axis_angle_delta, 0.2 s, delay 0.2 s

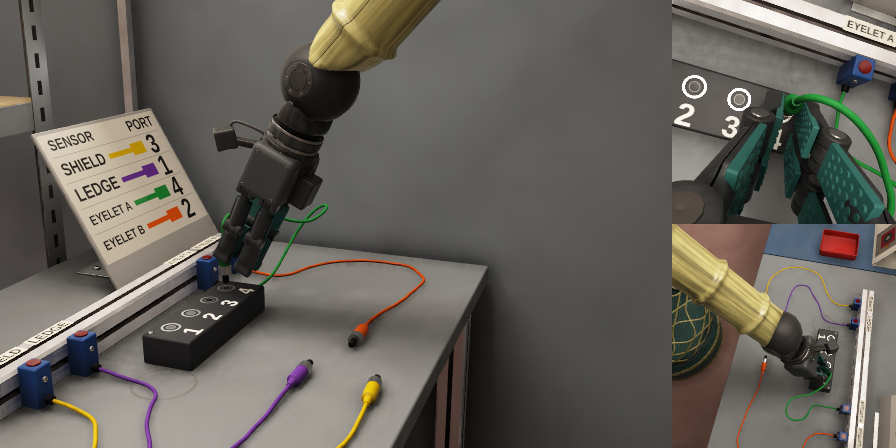R 873 -225 84, 44 6 -89, 13 -99 0, 13. Camera 364 501 375, 44 -85 -28, -89 -46 0

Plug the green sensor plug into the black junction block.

position: -0.1 0.0 -0.9; rotation: -0.81 -0.59 0.00 0.5; gripper: 0.0
